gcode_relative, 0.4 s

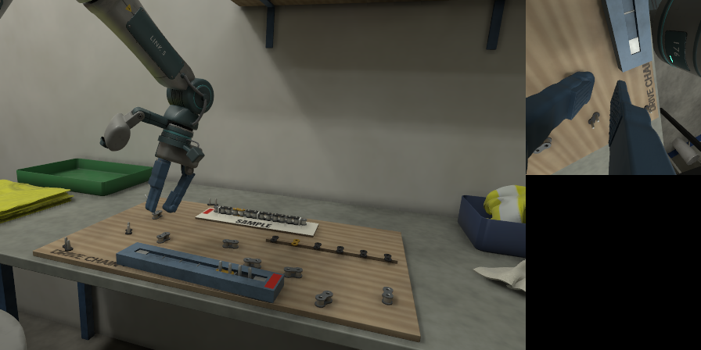R 431 -163 106, -25 23 -94, -66 67 34, 24. Base. Camera -247 -481 345, 97 13 -22, 14 -99 5

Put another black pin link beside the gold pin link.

G91 G1 X43.4 Y68.5 Z-20.5 A0.0 B-0.3 C-12.6 S24.0
